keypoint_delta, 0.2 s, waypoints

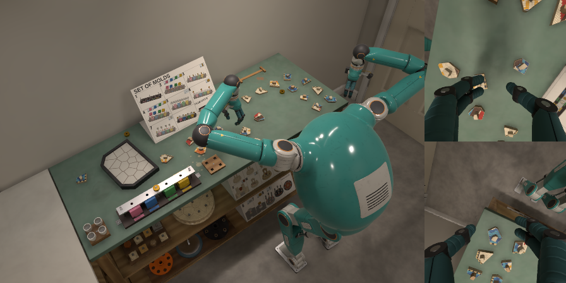R 622 1245 1354, 1 100 0, -45 0 -89, 67, tips 0 -43 145, 12 42 147, -12 42 147. L 12 1244 1187, -1 100 0, -82 0 57, 38, tips 0 28 146, 12 -27 147, -12 -27 147. Base. Camera 1354, -6 76 64, 100 7 0

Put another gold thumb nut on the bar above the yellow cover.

R500500501502501503498501495t500500500i500500500m500500500 L500500500504500498496500503t500500500i500500500m500500500 B498471503
